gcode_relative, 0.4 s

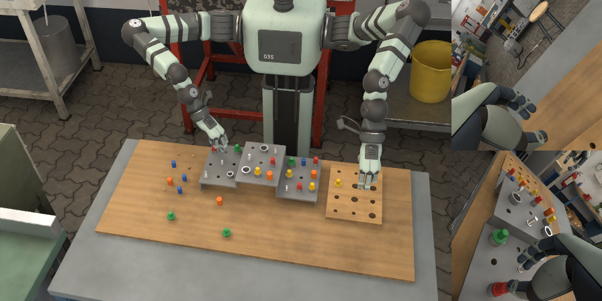R 410 -163 960, 0 -1 -100, 49 87 -1, 24, tips 13 21 105, 20 58 105, 6 58 105, -8 34 55. L 572 301 1053, 0 -1 -100, -100 -9 0, 26, tips 12 -19 104, 20 -58 105, 5 -59 105, -8 -34 55. Base. Camera 1514 213 2103, -67 -21 -71, -23 97 -7

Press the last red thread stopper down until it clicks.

T1 G91 G1 X-1.3 Y0.6 Z-15.7 A0.0 B0.0 C0.0 S25.0
T2 G91 G1 X-1.3 Y0.1 Z0.7 A0.0 B0.0 C0.0 S26.5
